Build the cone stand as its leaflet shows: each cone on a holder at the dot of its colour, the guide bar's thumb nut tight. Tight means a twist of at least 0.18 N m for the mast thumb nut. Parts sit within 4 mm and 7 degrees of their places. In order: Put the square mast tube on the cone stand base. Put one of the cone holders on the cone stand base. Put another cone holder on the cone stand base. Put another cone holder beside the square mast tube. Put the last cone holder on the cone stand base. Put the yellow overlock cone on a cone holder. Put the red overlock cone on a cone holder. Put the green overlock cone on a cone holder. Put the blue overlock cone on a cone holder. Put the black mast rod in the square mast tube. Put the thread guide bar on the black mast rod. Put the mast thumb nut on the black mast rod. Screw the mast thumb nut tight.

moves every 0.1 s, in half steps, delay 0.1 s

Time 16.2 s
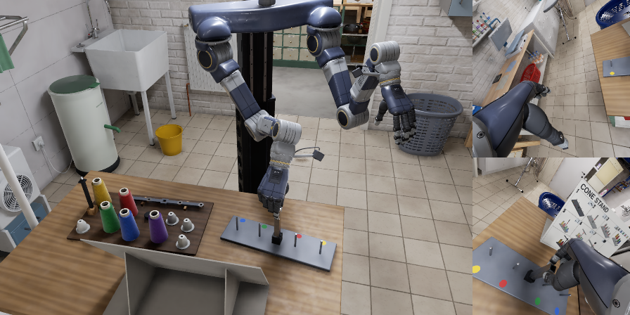C534 R527687445500600500461500408005t515532624i516558626m507545563r490543556l478542551e518667539 L615647491500600500474500596096t515512623i521394624m504394625r487393622l472396602e605664550

R499508502
R499508502
R498510503
R498510503
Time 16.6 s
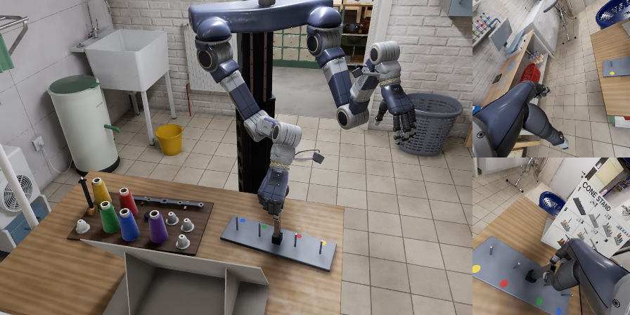C534 R527689445500600499461500408005t515532624i516558626m507545563r490543556l478542551e518667540 L615647491500600500473500596096t515512623i521394624m504394625r487393622l472396602e605664550

R499508502t501508498i501491497
Rt500503499i500497499
R497500500500498500500t500499500i500501500
Rt500498500i500502500
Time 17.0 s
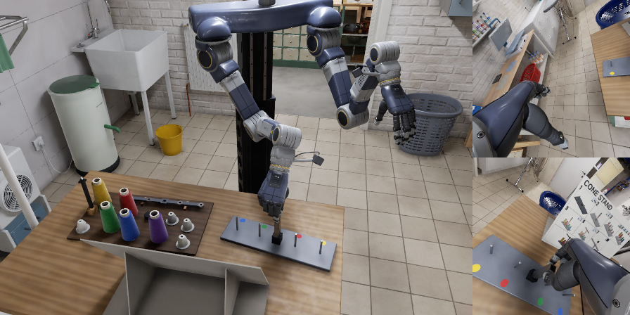C534 R527690445500600499461500408006t515531624i516559626m507545563r490543556l478542551e517668540 L615647491500600500474500596096t515512623i521394624m504394625r487393622l472396602e605664550

Rt500497500i499503500
R498498503t500496500i499504500
R498498503t500492500i499511499m500498503r500498503l501498502
Rt500495500i500509499m500497505r500499503l501497503
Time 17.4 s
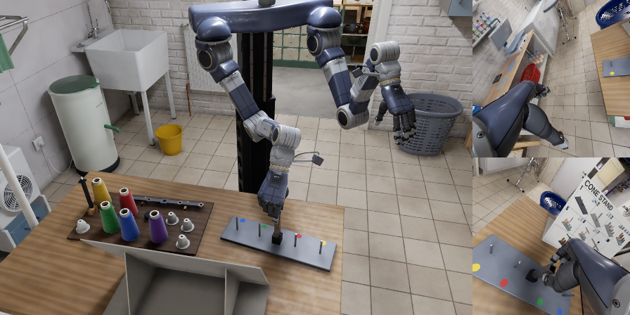C534 R527691445500600500462500407012t515527624i515562626m507545563r490543556l478542551e517668540 L615647491500600500474500596096t515512623i521394624m504394625r487393622l472396602e605664550

Rt500498500m500499505r500498507l500499504
R499496502i500501500m500501507r500499505l500499503
R499480502m500501506r500500504
R499460502m500500502r500500502l500500502
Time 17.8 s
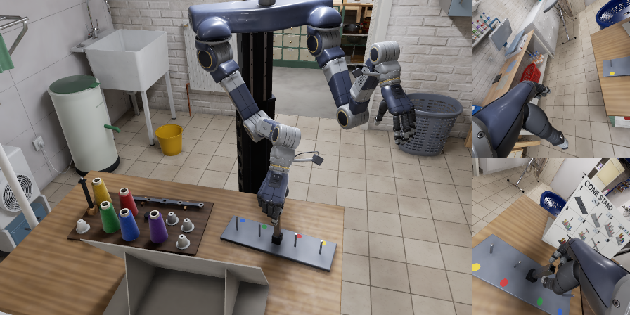C534 R527690445500600500462500407018t515524624i515570625m507543570r490541563l478539556e517668540 L615647491500600500473500596096t515512623i521394624m504394625r487393622l472396602e605664550

R499452502m499500502r500500502l500500502
R498456503
R496474502m500500502r500500501l500500502
R497490500
